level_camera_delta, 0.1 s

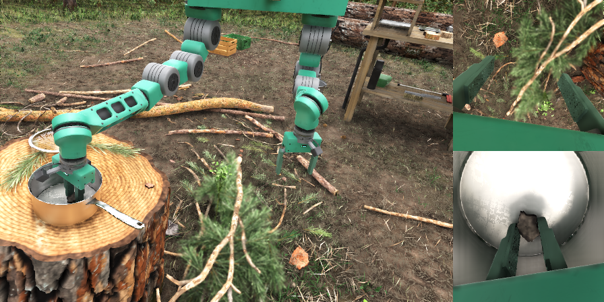R -404 619 642, -20 98 4, -86 -19 47, 29. L 278 588 804, 0 100 0, -99 0 -10, 104. Camera 1252, 4 55 84, 100 -7 0

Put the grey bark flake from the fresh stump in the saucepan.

R500500500500500500531 L511504487494505494460
